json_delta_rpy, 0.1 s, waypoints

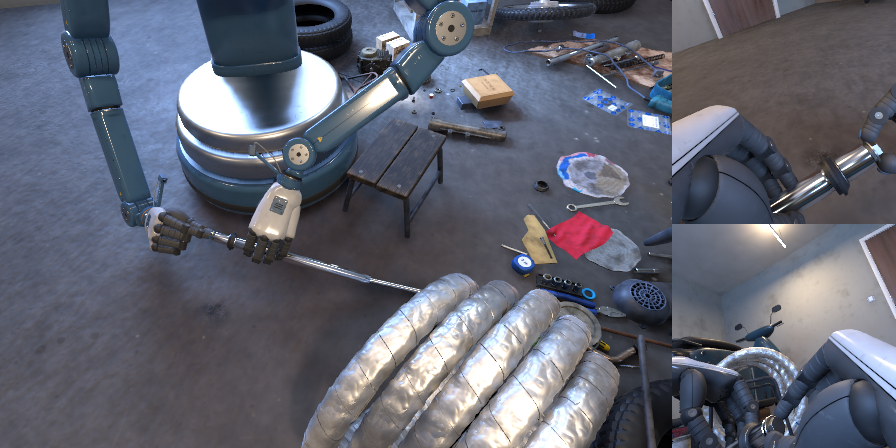R 465 -175 162, 36 90 -23, 70 -11 70, 5, tips 21 48 175, 23 85 177, 9 63 91, -14 60 81, -31 58 74. L 505 -55 135, -6 -37 -93, -94 32 -7, 23, tips 20 -44 177, 30 -88 178, 6 -88 177, -18 -87 173, -40 -87 155. Camera 1190 78 1002, -64 8 -77, 15 99 -3

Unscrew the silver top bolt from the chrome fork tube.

{"right": {"position": {"x": 0.8, "y": 2.4, "z": -1.5}, "rotation": {"roll": 0.3, "pitch": 0.9, "yaw": -0.6}, "grip": 0.00, "thumb": {"thumb_x": 0.0, "thumb_y": 1.0, "thumb_z": 0.0}, "index": {"index_x": 0.0, "index_y": -1.0, "index_z": 0.0}, "middle": {"middle_x": 0.0, "middle_y": 0.0, "middle_z": -1.0}, "ring": {"ring_x": 0.0, "ring_y": 0.0, "ring_z": -1.0}, "little": {"little_x": 0.0, "little_y": 1.0, "little_z": 0.0}}, "left": {"position": {"x": 0.1, "y": -1.6, "z": 1.9}, "rotation": {"roll": 0.0, "pitch": 0.3, "yaw": 0.2}, "grip": 0.06, "thumb": {"thumb_x": 5.0, "thumb_y": -28.0, "thumb_z": -10.0}, "index": {"index_x": -0.3, "index_y": 10.6, "index_z": -3.2}, "middle": {"middle_x": 0.1, "middle_y": 10.4, "middle_z": -4.4}, "ring": {"ring_x": 1.0, "ring_y": 5.0, "ring_z": -2.0}, "little": {"little_x": 0.0, "little_y": 0.1, "little_z": 0.0}}}
